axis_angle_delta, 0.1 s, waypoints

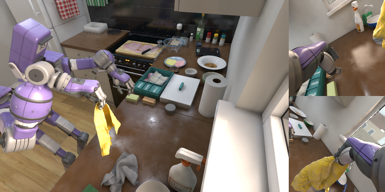R 624 -154 326, 34 1 -94, 87 37 32, 0, tips 13 44 123, 22 50 125, 2 48 126, -12 47 122. L 602 99 168, 14 -10 -98, -99 7 -15, 35, tips 15 -22 124, 21 -72 126, 4 -72 125, -13 -72 122. Base. Camera 934 -534 754, -25 71 -66, 96 29 -5

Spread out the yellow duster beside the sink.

right position: 0.2 0.5 0.2; rotation: -0.24 -0.21 0.95 14.4; thumb: 0.7 3.6 -2.1; index: -0.3 -2.4 -1.3; middle: 0.3 -1.3 -0.7; ring: 0.0 0.0 0.0
left position: 0.7 0.3 -0.5; rotation: -0.99 0.12 -0.07 13.2; thumb: 0.0 0.0 0.0; index: 0.0 0.0 0.0; middle: 0.0 0.0 0.0; ring: 0.0 0.0 0.0
